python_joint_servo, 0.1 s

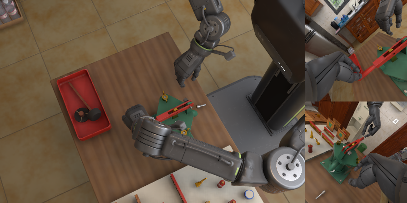R joints 133 29 -122 139 67 -58 110, 390 -37 207, -2 9 -100, 99 17 0, 14, tips 13 20 105, 13 58 105, 5 37 62, -8 34 55, -18 33 50. L joints 95 26 -84 70 117 -73 -45, 578 41 248, 0 0 -100, -4 100 0, 0, tips 13 -31 105, 14 -47 105, 5 -37 62, -8 -34 55, -18 -33 50. Torso joints 645. Base. Camera 664 347 1148, -14 -36 -92, -90 43 -3
right.servo_j([2.326, 0.502, -2.128, 2.430, 1.172, -1.006, 1.919])
right.gripper.move(0.014)
right.move_thumb(0.013, 0.020, 0.105)
right.move_index(0.013, 0.058, 0.105)
right.move_middle(0.005, 0.037, 0.062)
right.move_ring(-0.008, 0.034, 0.055)
right.move_little(-0.018, 0.033, 0.050)
left.servo_j([1.666, 0.449, -1.460, 1.213, 2.045, -1.271, -0.790])
left.gripper.move(0.000)
left.move_thumb(0.013, -0.031, 0.105)
left.move_index(0.014, -0.047, 0.105)
left.move_middle(0.005, -0.037, 0.062)
left.move_ring(-0.008, -0.034, 0.055)
left.move_little(-0.018, -0.033, 0.050)
torso.move(0.645)
base.move(0.000, 0.000, 0.000)

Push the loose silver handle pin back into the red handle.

right.servo_j([2.264, 0.516, -2.169, 2.458, 1.033, -0.901, 1.823])
right.move_index(0.013, 0.058, 0.106)
right.move_ring(-0.009, 0.034, 0.055)
left.servo_j([1.666, 0.448, -1.460, 1.212, 2.045, -1.272, -0.791])
left.move_index(0.013, -0.047, 0.105)
left.move_little(-0.017, -0.033, 0.050)
